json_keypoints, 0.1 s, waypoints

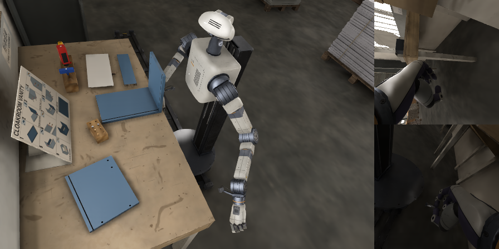R 198 -241 544, 0 0 -100, 23 97 0, 0, tips 18 36 106, 21 52 107, 7 45 63, -10 43 56, -22 41 51. L 137 751 705, -32 52 -79, -80 -60 -7, 8, tips 18 -30 106, 18 -64 108, 6 -43 74, -10 -40 66, -22 -39 60. Base. Camera 702 871 1888, -37 -53 -76, -90 39 16
{"right": {"points": [197.7, -241.0, 663.9, 195.2, -250.7, 543.9, 199.8, -231.2, 543.9], "thumb": [17.5, 36.2, 106.1], "index": [21.5, 51.9, 107.5], "middle": [6.7, 44.6, 62.9], "ring": [-9.7, 43.0, 56.1], "little": [-21.7, 41.5, 50.6]}, "left": {"points": [175.7, 688.3, 800.0, 125.8, 742.6, 704.3, 148.3, 759.6, 706.4], "thumb": [17.8, -30.3, 106.4], "index": [17.6, -63.7, 107.8], "middle": [6.0, -43.4, 74.1], "ring": [-9.8, -40.1, 66.3], "little": [-21.6, -39.3, 60.1]}, "base": [0.0, 0.0, 0.000]}

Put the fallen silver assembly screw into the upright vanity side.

{"right": {"points": [197.3, -241.1, 694.1, 194.8, -250.8, 574.1, 199.6, -231.4, 574.1], "thumb": [18.2, 39.1, 104.1], "index": [21.0, 46.3, 103.1], "middle": [6.7, 44.7, 62.8], "ring": [-9.8, 43.3, 56.0], "little": [-21.0, 40.6, 51.1]}, "left": {"points": [175.6, 687.9, 830.5, 125.5, 742.7, 735.1, 148.3, 759.6, 737.1], "thumb": [17.8, -30.1, 106.5], "index": [17.4, -63.8, 107.8], "middle": [5.9, -43.4, 74.2], "little": [-21.2, -39.8, 59.5]}, "base": [0.0, -0.2, 0.000]}
